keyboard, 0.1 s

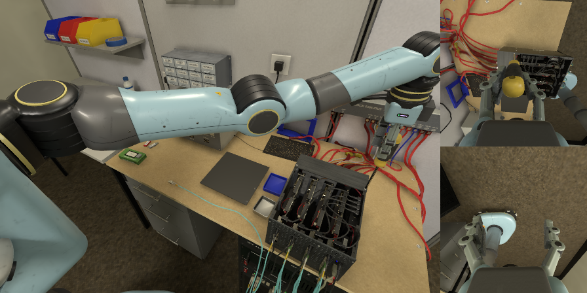R -121 616 -364, -5 100 3, -51 0 -86, 104. L 383 375 396, 8 100 0, -50 4 -87, 31. Camera 1419, -4 65 76, 100 6 0

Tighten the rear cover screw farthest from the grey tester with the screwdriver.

L> d1 w1 i1 e11 x31
